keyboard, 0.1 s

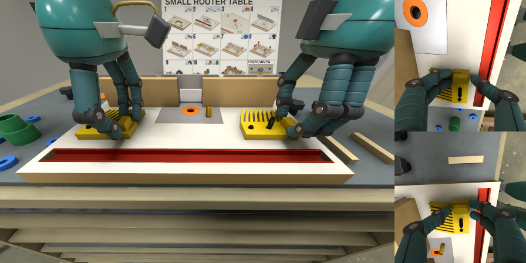R 150 113 176, -6 100 -1, 1 -1 -100, 34, tips 0 -27 145, 12 25 146, -12 25 146. L -119 115 178, -6 100 4, 0 4 -100, 35, tips 0 28 145, 12 -24 146, -12 -24 146. Base. Head 0 38. Camera 178, 0 62 79, 100 0 0

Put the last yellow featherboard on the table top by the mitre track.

R> z5 L> x1 index 0 2 0
